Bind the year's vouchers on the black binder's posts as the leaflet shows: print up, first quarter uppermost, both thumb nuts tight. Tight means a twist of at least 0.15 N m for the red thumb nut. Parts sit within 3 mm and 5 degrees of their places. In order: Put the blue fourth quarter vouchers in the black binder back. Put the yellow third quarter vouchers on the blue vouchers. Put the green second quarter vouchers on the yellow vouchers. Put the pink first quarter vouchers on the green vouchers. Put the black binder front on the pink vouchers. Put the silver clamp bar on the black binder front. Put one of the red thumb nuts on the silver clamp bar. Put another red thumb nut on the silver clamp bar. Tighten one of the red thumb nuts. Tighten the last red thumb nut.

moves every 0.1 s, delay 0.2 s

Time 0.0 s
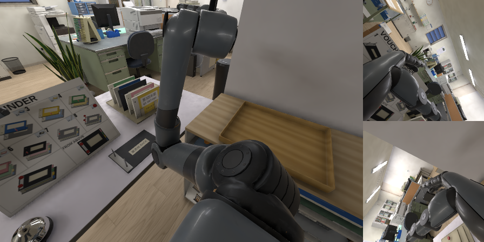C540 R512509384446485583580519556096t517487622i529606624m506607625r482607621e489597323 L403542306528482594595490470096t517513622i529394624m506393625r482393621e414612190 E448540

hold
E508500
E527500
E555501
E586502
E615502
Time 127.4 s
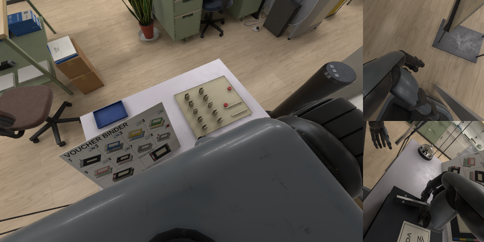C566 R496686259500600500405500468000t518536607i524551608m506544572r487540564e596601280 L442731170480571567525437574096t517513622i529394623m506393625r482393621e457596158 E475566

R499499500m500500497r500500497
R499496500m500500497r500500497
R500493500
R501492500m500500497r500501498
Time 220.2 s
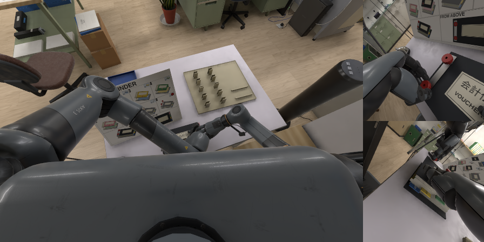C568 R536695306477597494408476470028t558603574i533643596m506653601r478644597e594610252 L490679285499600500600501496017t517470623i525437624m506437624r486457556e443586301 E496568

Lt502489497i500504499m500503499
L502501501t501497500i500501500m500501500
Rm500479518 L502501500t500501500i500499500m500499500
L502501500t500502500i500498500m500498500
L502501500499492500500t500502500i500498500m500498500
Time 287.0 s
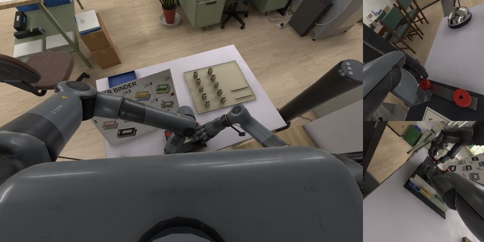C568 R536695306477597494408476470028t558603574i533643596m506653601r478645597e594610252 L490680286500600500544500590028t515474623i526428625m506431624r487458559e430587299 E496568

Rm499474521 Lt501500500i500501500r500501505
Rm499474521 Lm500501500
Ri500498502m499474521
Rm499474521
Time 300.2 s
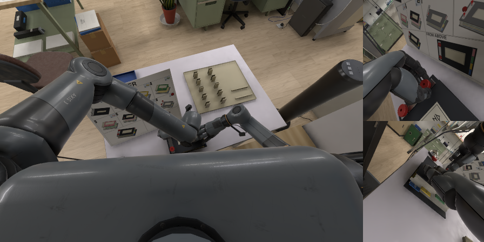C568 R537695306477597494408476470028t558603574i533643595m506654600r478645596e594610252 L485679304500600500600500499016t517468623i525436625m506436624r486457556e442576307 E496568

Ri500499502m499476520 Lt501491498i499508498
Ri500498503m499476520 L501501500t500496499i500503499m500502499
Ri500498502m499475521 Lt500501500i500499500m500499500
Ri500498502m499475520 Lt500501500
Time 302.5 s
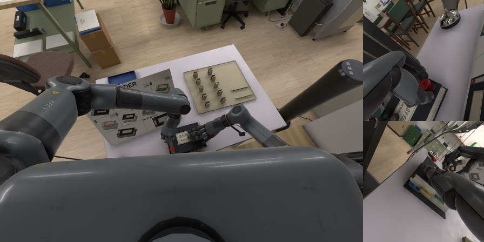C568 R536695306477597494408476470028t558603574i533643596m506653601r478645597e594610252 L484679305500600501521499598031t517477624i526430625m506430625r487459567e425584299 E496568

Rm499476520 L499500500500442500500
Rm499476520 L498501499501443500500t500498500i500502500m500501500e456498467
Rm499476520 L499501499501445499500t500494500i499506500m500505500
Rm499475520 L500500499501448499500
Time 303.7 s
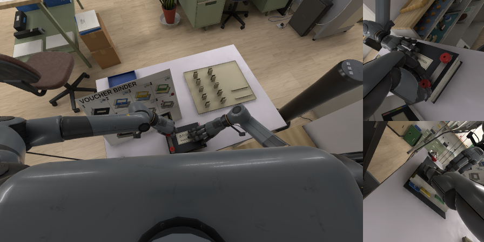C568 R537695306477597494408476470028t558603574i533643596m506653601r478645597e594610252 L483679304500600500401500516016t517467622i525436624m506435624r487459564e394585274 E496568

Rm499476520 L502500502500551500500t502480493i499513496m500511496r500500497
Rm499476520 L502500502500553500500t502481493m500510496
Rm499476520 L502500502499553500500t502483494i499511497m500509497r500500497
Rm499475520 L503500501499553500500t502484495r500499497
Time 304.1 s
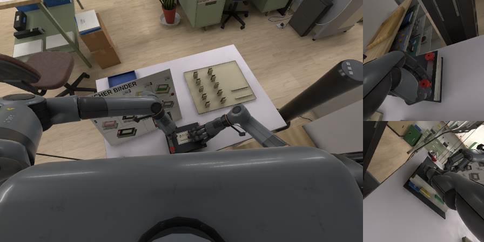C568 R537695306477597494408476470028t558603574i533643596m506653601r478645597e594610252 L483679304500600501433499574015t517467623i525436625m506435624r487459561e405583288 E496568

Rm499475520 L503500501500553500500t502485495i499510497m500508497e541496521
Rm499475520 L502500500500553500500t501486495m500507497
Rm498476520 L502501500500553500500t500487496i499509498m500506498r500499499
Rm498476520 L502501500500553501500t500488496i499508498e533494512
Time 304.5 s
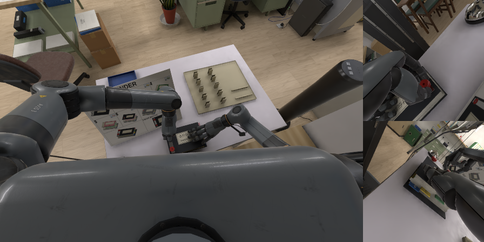C568 R537695306477597494408476470028t558603574i533643596m506653601r478645597e594610252 L484679305501600500505500600015t518467623i525436625m506436624r487459558e422583298 E496568

Rm498476520 L502500500500553501500r500499499
Rm498476520 L502501499500553500500
Rm498475520 L502501499500553500500
Rm498475520 L502501499500552500500e519486509
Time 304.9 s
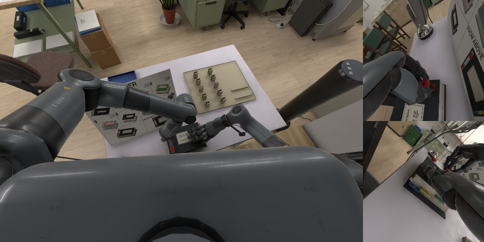C568 R536695306477597494408476470028t558603574i533643596m506653601r478645597e594610252 L484679305500600500575500567016t517468623i525436625m506435624r486458557e436581304 E496568

Rm498475520 L501501499500541500500
Rm498476520 L501500499500521501500
Rm498476520
Rm498476520
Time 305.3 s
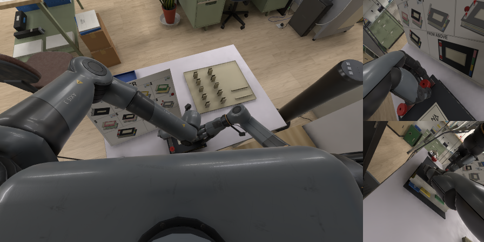C568 R536695306477597494408476470028t558603574i533643596m506653602r478645597e594610252 L485679304501600500600499501016t517468623i525436625m506435624r486457556e443575307 E496568

Rm498476520
Rm498475520 Lt500494499i500504499m500503499
Rm498475520 Lt499500500i500501500m500501500
Rm498475520 Lt500501500i500499500m500499500
Rm498476520 L501501500t500502500i500498500m500498500
Rm498476520 Lt500502500i500498500m500498500
Rm498476520 Lt500503500i500498500m500497500
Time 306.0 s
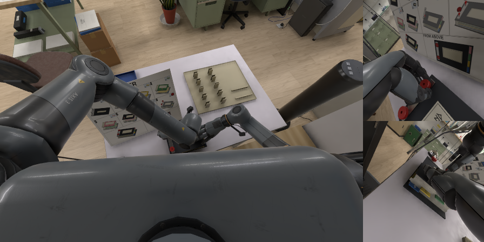C568 R537695306477597494408476470028t558603574i533643596m506653601r478645597e594610252 L485679304500600500600500496019t517470623i525434625m506434625r486457556e443575307 E496568

Rm498476520 Lt500505500i500495499m500496500r500501504
Ri499497502m498475520 Lm500497500r500501505
Rm498475520 Lt500504500i500497499m500499500r500501505
Rm498475520 Li500499500r500501505
Ri499497503m498476520 Li500501501r500501505
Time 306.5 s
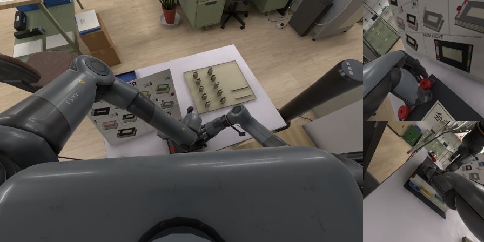C568 R537695306477597494408476470028t558603574i533643596m506653601r478645597e594610252 L485679304500600500600500496028t517474623i526430625m506430625r487458559e444575307 E496568

Rm498476520 Lr500501504
Ri500498502m498476520 L500500502500487500500i500501500r500501503
Rm498476520 L499500502500463500500
Rm498476520 L499501502500447500500r500500501
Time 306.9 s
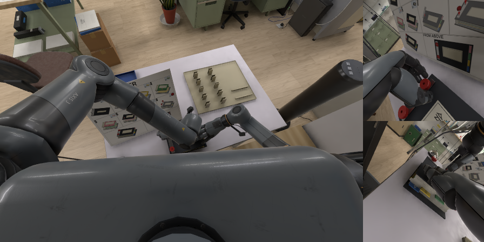C568 R536695306477597494408476470027t558603574i533642596m506653601r478645597e594610252 L485679304500600500600500496030t517476623i526429625m506430625r487459565e444575307 E496568

Ri500498503m498476520 L499501502500442500500
Ri499498504m498475520 L499501502500442500500
Ri499498503m498475520 L499500502500442500500e471507490
Ri499498503m498475520 L499500502500442499500
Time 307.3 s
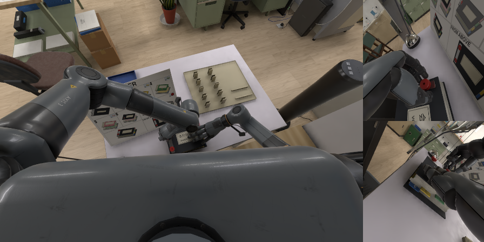C568 R536695306477597494408476470028t558603574i533642596m506653601r478645597e594610252 L485679304500600501579500561030t517476623i526430625m506430625r487460567e437581304 E496568

Rm498476520 L499500501500442499500
Rm498476519 L498501500499442500500e458503481
Rm498476519 L498500501499443500500
Rm498476519 L499500501500443499500
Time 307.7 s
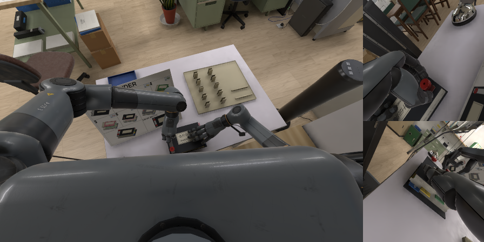C568 R536695306477597494408476470028t558603574i533643597m506653602r478645597e594610252 L484679305500600501502499600030t517476623i526430625m506430625r487460567e422584298 E496568

Rm498476519 L499500500501442500500
Rm498476520 L499500499501444500500t500497501i500505500m500505500e461496466
Rm498476520 L500500499501447499500
Ri500499502m498476519 L501500499501458499500t500496500i500505500m500505500
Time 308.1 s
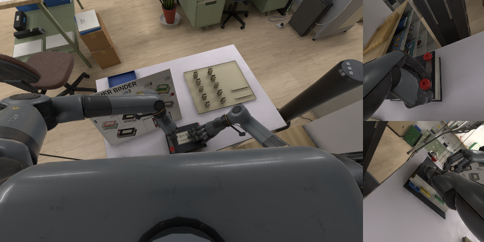C568 R537695306477597494408476470028t558603574i533643597m506653601r478645597e594610252 L483679305499600500424499565030t517476623i526430625m506430625r487460567e403584286 E496568

Rm498476520 L501499499501478499500t500495500i500499500m500501500
Ri500499501m498476520 Lt500498499i500502499m500502499
Ri499497503m498476520 Lt501491498i500506499m500506498r500500498
Rm498476520 L501500501500507499500t502482494i499511497m500510496r500500497
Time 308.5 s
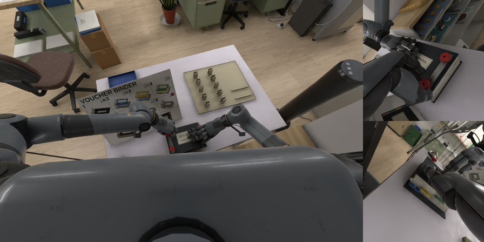C568 R537695306477597494408476470028t558603574i533643597m506653601r478645597e594610252 L483679304499600499401499511023t517472624i525433625m506433625r487460567e393585274 E496568

Ri499498502m498476520 L500501501500523500500t503473490i499515496m500514494
Rm498476520 L501501502500538500500t502476490i499514495r500500497
Rm498476520 L501501502500546500500t502477491m500513495r500500497
Rm498476520 L502500502499550500500t502478492
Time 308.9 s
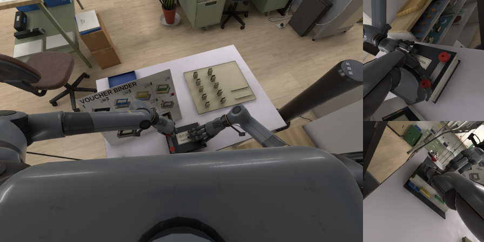C568 R537695306477597494408476470028t558603574i533643597m506653601r478645597e594610252 L483679305500600500403500526016t518467623i525435624m506436624r487460564e395583278 E496568

Rm498476520 L502500502499552500500t502479492i499513496m500512495r500500497
Rm498476520 L502500501499553500500t501481493i499512497m500511496
Rm498476520 L502501501500553500500t501482494i499510497m500510496r500500497
Rm498476520 L502501501500553500500t501484494m500509496r500499497
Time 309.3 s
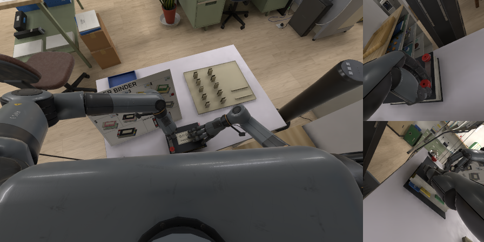C568 R537696306477597494408476470028t558603574i533643596m506653601r478645597e594610252 L484680305500600500445500584015t518467623i525436624m506436624r487460561e409583291 E496568

Rm498476520 L502501501500553500500t501485495i499509497m500508497e540496519
Rm498476520 L502501500500553501500t501486496i499508498
Rm498476520 L502500500500553501500r500499499
Rm498476520 L502501500500552500500t501485495
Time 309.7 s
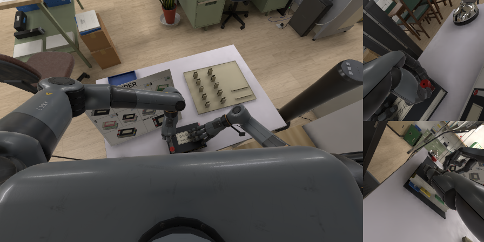C568 R537695306477597494408476470028t558603574i533643596m506653601r478645597e594610252 L484680305501600500521500598015t517468623i525436624m506436624r487459558e426583300 E496568

Ri499497503m498475520 L502501500500553500500r500499499e526490509
Rm498475520 L502501499500553500500
Rm498475520 L501501499500553500500t501486496
Rm498476520 L501501499500544500500
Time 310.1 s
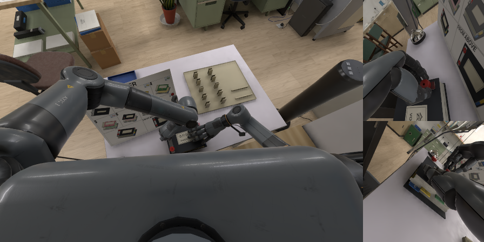C568 R537695306477597494408476470028t558603574i533643596m506653601r478645597e594610252 L484679304501600500584500554016t517468623i525436625m506436624r487458557e438579305 E496568

Rm498476519 L501501499500524500500
Ri499497503m498476519 L501501500500508500500
Rm498476519
Rm498476519
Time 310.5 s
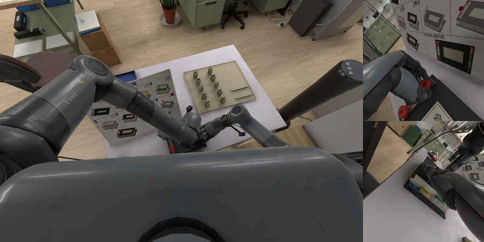C568 R536695306477597494408476470028t558603574i533642596m506653602r478645597e594610252 L485680304500600500600500497016t517468623i525436625m506436624r486458556e443575307 E496568

Ri499497504m498476519 Lt500492498i500505499m500504499
Rm498477519 Lt500499500i500501500m500501500
Rm498477519 Lt500501500i500499500m500499500
Ri499498503m498477519 Lt500501500i500499500m500499500
Rm498477519 Lt500502500i500498500m500498500
Rm498477519 Lt500503500i500498500m500498500
Ri499499501m498477519 Lt500505500i500496500m500496500
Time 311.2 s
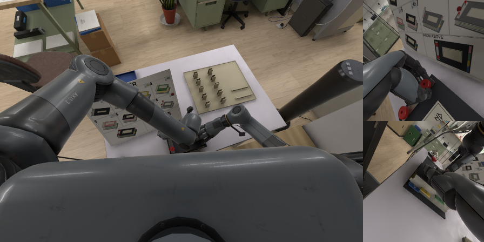C568 R536695306477597494408476470028t558603574i533642597m506653602r478645597e594610252 L485680304500600500600500496019t517470623i525434625m506434625r486458556e443575307 E496568

Ri499498502m498477520 Lt500503500i500496500
Ri499499501m498477520 Lt500502500i500498500r500501502
Ri499498502m498477520 Lt500502500r500501505
Rm498477520 Lr500500506
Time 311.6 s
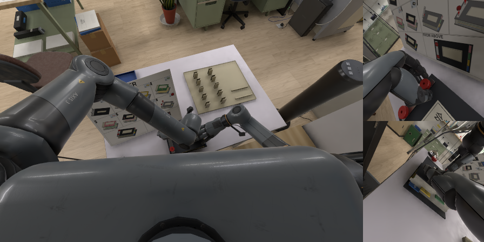C568 R536695306477597494408476470028t558603574i533643596m506653601r478645597e594610252 L485680304500600500600500496027t517474623i526430625m506431625r486458556e443575307 E496568

Ri499497503m498477519 Lr500501505
Rm498478519 L500500501500490500500r500501505
Rm498478519 L500500502500468500500r500501504
Rm498477519 L499501502500450500500
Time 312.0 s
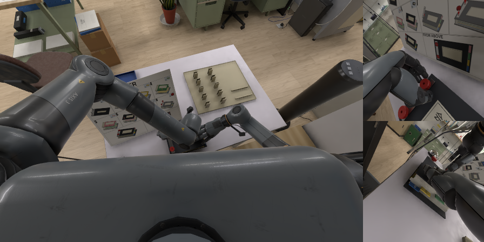C568 R537695306477597494408476470028t558603574i533643596m506653601r478645597e594610252 L485680304500600500600500496029t517475623i526430625m506430625r487458562e443575307 E496568

Rm498477519 L499501502500443501500r500500502e482512492
Rm498477519 L499501502499442501500
Rm498477519 L499500502499442500500t500501501
Rm498477519 L499500502500442500500e466506489
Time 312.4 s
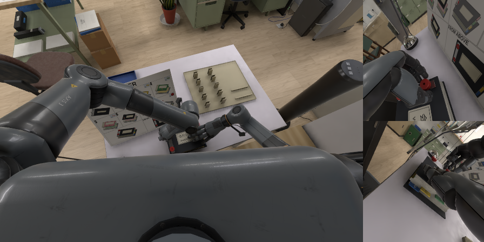C568 R536695306477597494408476470028t558603574i533643596m506653601r478645597e594610252 L484680304500600501582500557029t517476623i526430625m506430625r487459566e438580304 E496568

Rm498477519 L499500501500442500500t500501500
Rm498477519 L499500501500443499500
Rm498477519 L498500501500442499500e455501477
Rm498477519 L498500500500442500500
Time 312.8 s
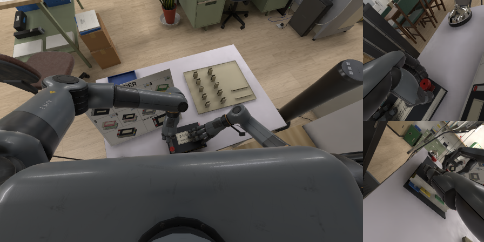C568 R536695306477597494408476470028t558603574i533643596m506653601r478645597e594610252 L484679305499600500507500600030t517477624i526430625m506430625r487460567e424583299 E496568

Rm498477519 L499501500500442500500
Rm498477519 L500501499501444499500t500496500i499506499m500505499
Ri499498503m498477519 L499500499501448500500m500506499
Ri499498503m498477519 L500499499501455499500t500496500i499506500m500506500
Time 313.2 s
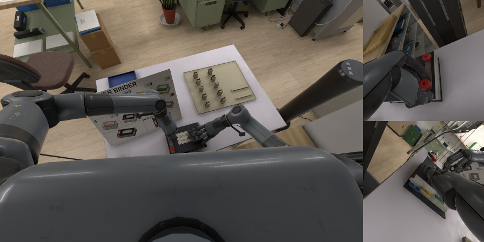C568 R537695306477597494408476470028t558603574i533643596m506653601r478645597e594610252 L483680305499600500427499569031t517477623i526430625m506430625r487460567e405584287 E496568

Ri499498503m498477519 L501499500501473498500t500496500i500500499m500502500
Rm498477518 L501499500501491499500i500499500m500499500
Ri499499502m498477518 Lt500497500
Rm498477518 L501500501500503500500t500499500i500502500m500503499
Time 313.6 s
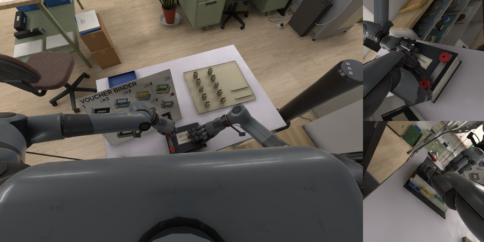C568 R537695306477597494408476470028t558603574i533643597m506653602r478645597e594610252 L483679304500600499401500512022t517472623i525434625m506434625r487460567e394585274 E496568

Ri499498502m498477519 L500501501500518500500t501490497i499507499m500508498r500500498
Ri499498502m498476519 L501501502500534500500t502479493i499513497m500513496r500500497
Ri499497503m498476519 L501501502500545500500t503474489i499515495m500515494
Ri499499501m498476519 L501501502499550500500t502476490m500513494r500500497
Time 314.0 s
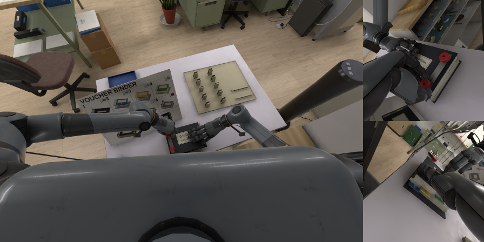C568 R537695306477597494408476470028t558603574i533643597m506652601r478645597e594610252 L483679304500600500402500522019t517469623i525434625m506435624r487460566e395583277 E496568

Rm498477519 L502500501499551500500t502477491i499514496m500512495r500500497
Rm498477519 L502500501499552500500t501478492
Ri499499500m498477519 L502500501499553500500t501479492i499513496m500511496r500500497e542499526
Ri499499500m498476520 L501500501500552500500t501481493i499512496m500509496
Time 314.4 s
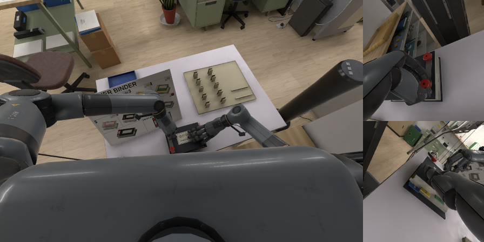C568 R536695306477597494408476470027t558603574i533642598m506652602r478645597e594610252 L484680305500600501440500580015t518468623i525435624m506437624r487459562e408583291 E496568

Ri499499499m498477519 L501500501500552500500t501483494i499510497m500508497r500500497
Ri499499499m498477519 L502501500500553501500t501485495i499509497m500507497r500499497e539495515
Ri500500498m498477519 L502501500500553501500t501486496
Ri500501497m498478519 L501500500500553501500i499508498m500506498
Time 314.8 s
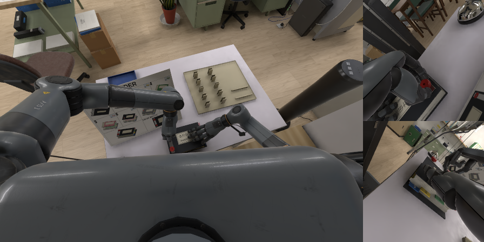C568 R536695306476597494408476470027t558603574i533642598m506652602r478645597e594610252 L484679305501600500515500599016t517468623i525435624m506437624r487459559e424582300 E496568

Ri500501497m498477519 L501500500500553500500r500499499
Ri500500497m498477520 L502501500500552500500m500507498e523489509
Rm498476520 L501501500501552500500
Ri500499502m498476520 L501501500500548500500
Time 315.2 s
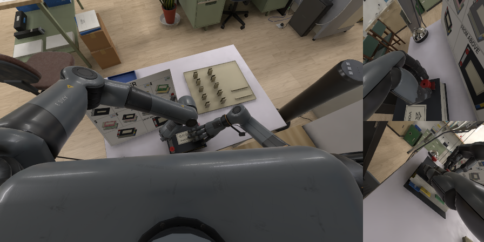C568 R536696306477597494408476470029t558603574i533643594m506654601r478645597e593610252 L484680304500600500581500559016t517469623i525435625m506437624r487458557e437580304 E496568

Ri500502500m498476521 L501501500500530500500
Rm498476521 Lt501487496m500507497r500499500
Ri500499503m498475521 L501501501500501500500t501488496
Ri500498503m498476520 Li499508498
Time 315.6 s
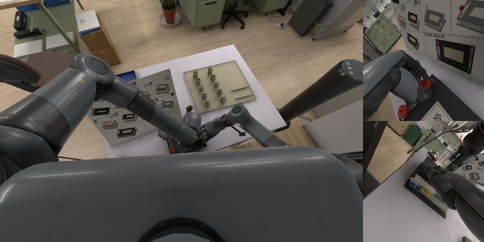C568 R537695306477597494408476470029t558603574i533644594m506654601r478645597e594610252 L485679304500600500600500497016t517468623i525435625m506437625r486458557e444574308 E496568

Rm498476520 Lt500491497i500506498m500505498
Ri500499501m498476520 Lt500497499i500502499m500502499
Ri500499501m498476520 Lt500501500i500499500m500499500
Ri500500499m498476519 Lt500501500i500499500m500499500
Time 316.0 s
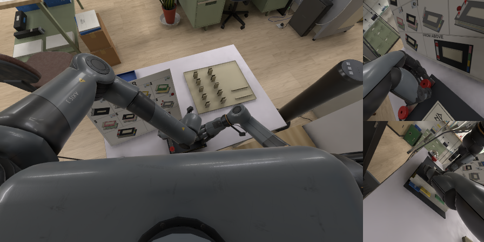C568 R537695306477597494408476470028t558603574i533643596m506653601r478645597e594610252 L485679304500600500600500496016t517469623i525435625m506437625r486457557e444574308 E496568

Ri500499500m498476519 Lt500502500i500498500m500498500
Ri500500499m498476519 Lt500502500i500498500m500498500
Ri500501498m498476519 Lt500505500i500496500m500495500r500501501
Ri500501498m498477519 Lm500495500r500502505
Ri500501498m498477519 Lt500504501i500499500r500503506
Ri500501497m498477519 Lm500499500r500502507
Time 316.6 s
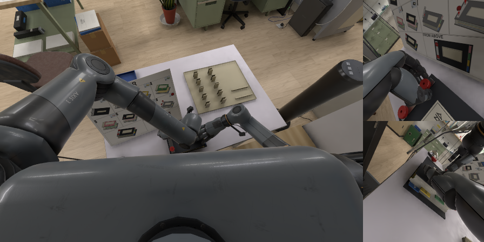C568 R536695306476597494408476470027t558603574i533642597m506652602r478645597e594610252 L485680304500600500600500496024t517472623i526431625m506433625r486457557e444574308 E496568

Ri500500498m498477519 Lr500501505
Ri500501496m498477519 Lr500500504
Ri500502496m498477519 L500500501500496500500
Ri500500497m498477519 L500500501500476500500
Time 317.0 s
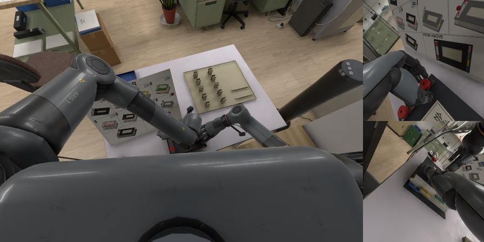C568 R536695306477597494408476470028t558603574i533643596m506653601r478645597e594610252 L485680304500600500600500496030t517476624i526430625m506429625r487460564e444574308 E496568

Ri500500501m498476520 L499501502500454500500
Rm498476520 L498501503500444500500
Ri500501501m498476520 L499500502500442500500e478510492
Ri500499503m498476520 L499500502499442500500
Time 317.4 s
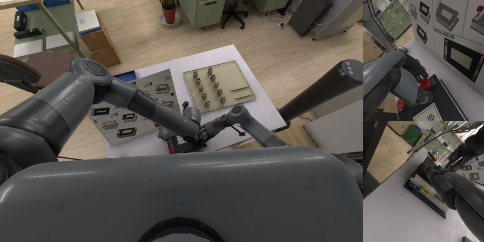C568 R536695306477597494408476470029t558603574i534644593m506653601r478645597e594610252 L485680304500600500595500532030t517476624i526430625m506430625r487460566e441577306 E496568

Rm498476520 L499500502499442500500
Rm498476520 L498501501500442500500e463505487
Ri500499500m498476520 L498501501500442500500
Ri500499501m498475520 L499500501500442500500
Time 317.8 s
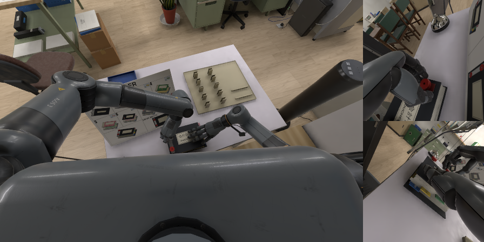C568 R536695306477597494408476470029t558603574i534644595m506653601r478645597e594610252 L484680305500600500535500594030t517476624i526430625m506430625r487460566e429582301 E496568

Rm498475520 L499500500500442500500e454500475
Rm498475520 L499500500500442499500
Ri500499501m498476520 L498500500501444499500t500496500i500503500m500503500
Ri500500499m498476520 L498500500501447500500t500494500i500505500m500505500
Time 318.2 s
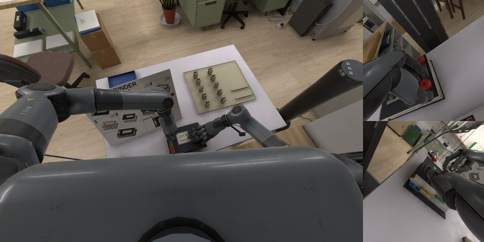C568 R536695306477597494408476470028t558603574i533643597m506653601r478645597e594610252 L484680305499600500449499586030t517476624i526430625m506430625r487460566e411583293 E496568

Ri500499500m498476520 L500500499501451499500i500505500m500505500
Ri500500498m498476520 L501499499501467499500t500495500i500500499m500506500
Ri500499499m498476520 L501499500500486499500t500496499i500503499m500502499
Ri500500498m498476519 L501500501t501489496i499507498m500506497r500500498
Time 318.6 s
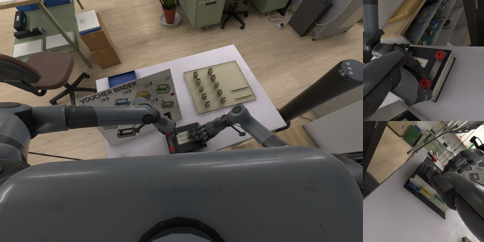C568 R537695306476597494408476470028t558603574i533643597m506653602r478645597e594610252 L483680305499600500403499523022t517471624i525433625m506433625r487460566e395583278 E496568

Ri500498499m498476520 L500500501501501499500t502482493i499511497m500509495r500500497
Ri500501497m498476520 L500500501501513499500t501486495i499508498m500507497
Ri500502496m498476520 L501501502500530500500i499508498r500500497
Ri500502500m498476520 L502500502500542500500t501484494i499510497m500508497r500500497
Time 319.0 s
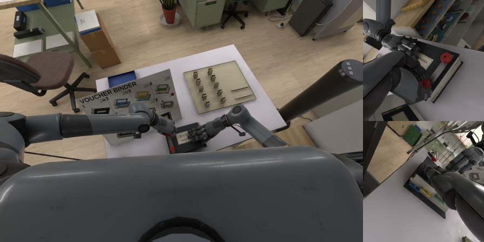C568 R536695306477597494408476470028t558603574i533643595m506653601r478645597e594610251 L483679304500600500401500511016t517467623i525434624m506436624r487460565e393584274 E496568

Ri500502500m498476520 L502500502499548500500t502481493i499511497m500509497
Ri500498505m498475520 L502500502499551500500t502478491i499513496m500510496r500500497
Rm498475520 L502500501499553500500
Rm498475520 L502500501500553500500t501479492m500509496r500499497e543500526
